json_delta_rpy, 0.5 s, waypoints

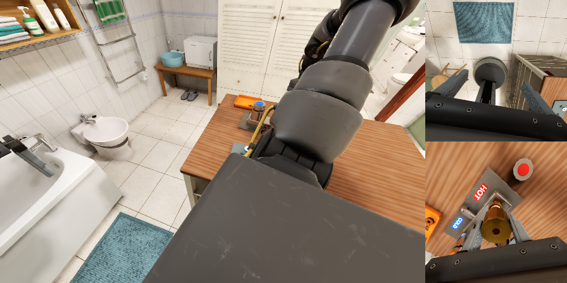R 86 -756 140, 0 0 -100, -87 49 0, 50. L 457 10 285, 0 0 -100, 0 -100 0, 110. Base. Head -59 46. Camera 92 -69 543, 36 -60 -72, -86 -52 0

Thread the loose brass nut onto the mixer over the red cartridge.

{"right": {"position": {"x": 0.8, "y": -1.3, "z": -30.0}, "rotation": {"roll": 0.1, "pitch": 0.0, "yaw": -0.1}, "grip": 0.37}, "left": {"position": {"x": -0.3, "y": -0.8, "z": 0.0}}}
